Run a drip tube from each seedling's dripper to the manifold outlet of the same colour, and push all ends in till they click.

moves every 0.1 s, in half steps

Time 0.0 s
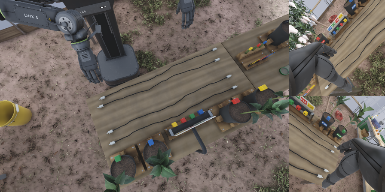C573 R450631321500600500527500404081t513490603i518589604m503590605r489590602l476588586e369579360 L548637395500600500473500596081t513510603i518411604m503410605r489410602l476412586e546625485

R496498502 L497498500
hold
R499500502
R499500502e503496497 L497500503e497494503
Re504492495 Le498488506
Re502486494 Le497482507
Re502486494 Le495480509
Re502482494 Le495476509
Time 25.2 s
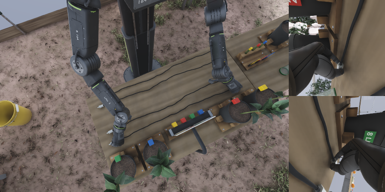C573 R456698243435571472539500408003t513528604i513549605m505538553r492535547l482535543e438626328 L639698322565571529460500591006t512474604i513448605m506463556r492466551l482467546e589631397

Lt500502500i499498500
Lt500503500i499497500
hold
Lm500500502r500500501l500500501
Li500499500r500500503l500500503
Lt501500500
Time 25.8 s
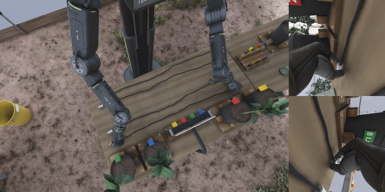C573 R456698243435571472539500408003t513528604i513549605m505538553r492535547l482535543e438626328 L639698322565571529460500591010t512477604i512445606m506463557r492466551l482467546e589631397

Lm500500502r500500503l501501502
Ll500500501
Lm500500502l500500501
L499500502m500500502l500500501
Lr500500501
Lm500500502
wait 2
Lt500495500i500506500
hold
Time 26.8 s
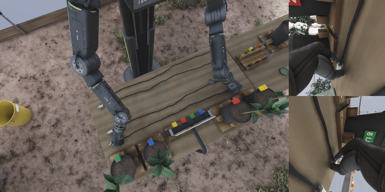C573 R456698243435571472539500408003t513528604i513549605m505538553r492535547l482535543e438626328 L639698322565571529460500591010t513477604i513445606m506463562r492466555l482467550e589631397

Li501506500
Lt500499500
Lt501492498i502510497m500500499r500500499
Lt502485495i503516494m500500497r500500497l500500498
Lt502480492i503520491l501500498
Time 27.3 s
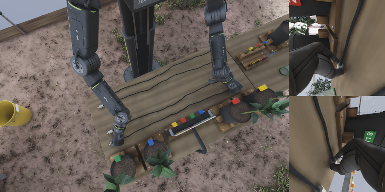C573 R456698243435571472539500408003t513528604i513549605m505538553r492535547l482535543e438626328 L639698322565571529460500591004t513474605i514450606m506463561r492466554l482467549e589631397

Li503518492m500500497
Lt502480493i501519492m500500497r500500498l501500498
Rt502513495i502488496r500501499 Lt504480493r500500498
Rt502512496i501490497 Lt507481493m500500497r500500498l500500498
Rt502514495i502489496 Lt506483494i503516494r499500498l500500498
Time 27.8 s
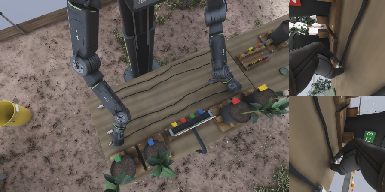C573 R456698243435571472539500408004t513528604i513550605m505538553r492536547l482535543e438626328 L639698322565571529460500591003t512473604i513451605m506463557r492467551l483467546e589631397

Rt502516495i502487495 Lm500500498r499500498
Rt503518494i503484494 Lt503480492i503518492m500500498r500500498l500500498
R499496502t503519493i503482493 L500498500m500500498r500499498l500499498
R499484502 L497486503m500499498
R499466504t502516494i503485494 L495478506502502501500t504480492i496518491
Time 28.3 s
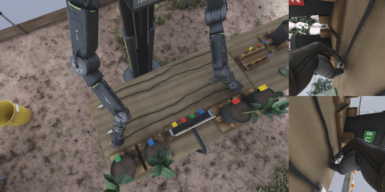C573 R456698243435571472539500408003t514528604i513550605m505538553r492536547l482535543e438626328 L640697322565570528460501591002t512472604i522453605m506463554r492466548l482467544e589631397

R494442513500492500500t500510497i502491497 L496464512503512500500t508480492i495518491r500499499l500499499
R487422528500482503500t499508498i501493498e412466517 L496448515507522498500
R478410549500470503500t499509497i501491497e383446524 L491440524509534495500t510481493i499519492r500499499
R481408569501460506500t499512496i501489496e373430527 L487436528512540494500t505480492i503516493r499499500l500499500
R505422583502454504500t500514495i502487495 L485436532515544494500t500480492
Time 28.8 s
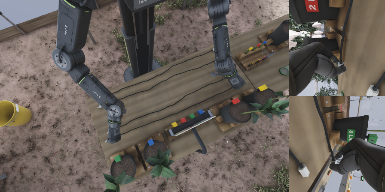C573 R453683249438570464551501414004t514528604i513550605m505538553r492536547l482535543e420619332 L638687325570568521474496597002t521472604i514452605m506462553r492465547l482465543e595629408

R538440590503450505500t500515495i502485495 L485436534515544494500t496481493r500499500
R570460589503450505500t501517494i503484494 L484438539515546494500i500518492e565442573
R589472584502450507500t501519493i503482493 L483440540514546496500e567432569
R600482577502452507500 L479440542514546496500i498520491
R603488573502452507500 L473442540515546494500t502481492i496520490
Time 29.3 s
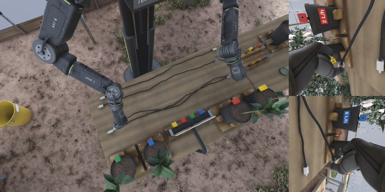C573 R466674265451568446577505436003t514529604i513550605m505538553r492536547l482535543e409611336 L635674332577564504505487599002t513471604i521452606m506462553r492464547l482465543e607618423

R604492568503452505500 L462444534515546494500t506481492
R606494567502450504500 L454448525515544494500i500519491
R606496562502450504500 L445456515515544494500t505481493i502518493
R608498561502450504500 L441464504515544494500t500481492i503517493
R607498558503452505500 L435474494515546494500
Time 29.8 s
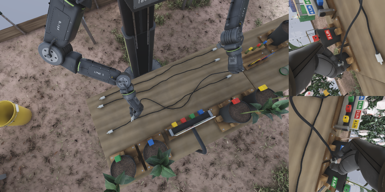C573 R488673278469567433594509466003t514529604i513550605m505538553r492536547l482535543e413614335 L626665336578561486535476591002t520471604i513451605m506462553r492464547l482465543e616606430

R609498556503452505500e538520474 L434480486515546494500t496482493
R610500555502452504500e542520470 L433488477514546496500
R610502552502450504500 L436494472514546496500
R611506550502450504500 L438498466515546497500
R612508546503450505500 L440498462517546495500
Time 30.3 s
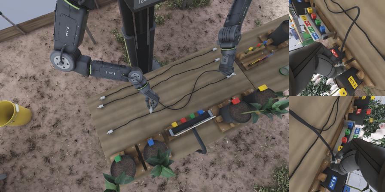C573 R509673287488567427599513496003t514529604i513550605m505538553r492536547l482535543e422619330 L614662331574560470558466574002t518471604i513451605m506462553r492464547l482465543e620603426

R611510540503452505500t500518492i503482492 L447498457515544494500t496483493i503519492
R610514532503452505500 L455500451514544496500
R603518521502456504500 L467502448512542494500
R595522512502460504500 L477502448511538496500
R579526497503468503500 L489502453510532498500t505483494i496519491
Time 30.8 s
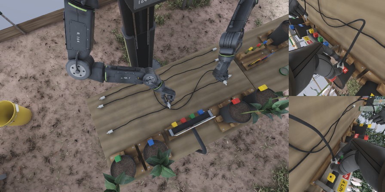C573 R532677294509568428594517528003t513528604i513550605m505538553r492536547l482535543e437622322 L604663321565561454575457550001t510471603i521452606m506462553r492464547l482465543e621604415

R565528486502478501500 L497502456508526499500t508483494i496519491
R546528478 L504500460506516499500
R530524478500494500500 L508500465t509482493i500519491
R515516484 L506500477i502518492
Rt500513496i502488496 L502500488
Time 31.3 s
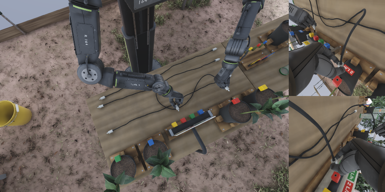C573 R545682291518569430590518540003t513529604i513550605m505538553r492536547l482535543e447621317 L605663312558563449581454537003t517472604i514452605m506462553r492464547l482465543e622604408

Rt500508498i501493498 Lt500480493i503517493
hold
Lt497481493
hold
hold
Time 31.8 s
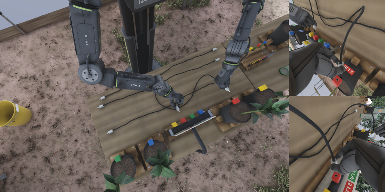C573 R545683290518569430590518540004t512528604i513550605m505538553r492536547l482535543e447621317 L605663311559563449581454537002t518471604i514451606m506462553r492464547l482465543e622604407

hold
R497500500 L497498500t498482493i503519492
hold
hold
R497498500
